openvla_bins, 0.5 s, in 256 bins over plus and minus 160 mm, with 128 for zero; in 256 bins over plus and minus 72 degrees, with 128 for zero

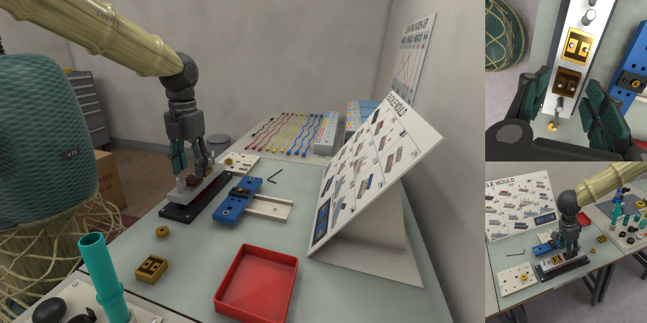R -135 15 626, 2 90 43, 92 14 -35, 53. Camera 372, -2 -91 -41

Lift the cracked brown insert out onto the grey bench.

128 143 135 128 128 128 120
